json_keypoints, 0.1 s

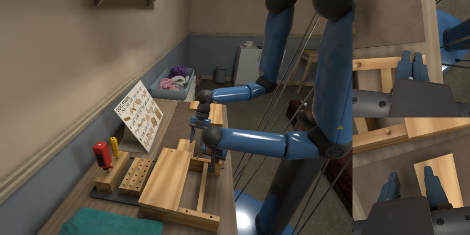R 360 -12 114, 11 38 -92, 99 -11 8, 40. L 261 76 108, -15 -49 -86, -96 28 1, 6. Base. Camera 325 693 681, 16 -84 -52, -98 -19 0
{"right": {"points": [346.1, -58.2, 224.0, 330.2, -9.0, 111.7, 389.3, -15.3, 116.4]}, "left": {"points": [278.8, 134.3, 211.5, 248.5, 79.3, 108.5, 273.5, 72.1, 108.2]}, "base": [0.0, 0.0, 0.000]}

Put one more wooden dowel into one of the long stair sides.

{"right": {"points": [346.4, -58.2, 223.9, 330.5, -8.9, 111.6, 389.6, -15.3, 116.3]}, "left": {"points": [278.7, 133.7, 200.0, 251.4, 78.4, 96.6, 270.6, 72.8, 96.4]}, "base": [-0.2, 0.0, 0.000]}
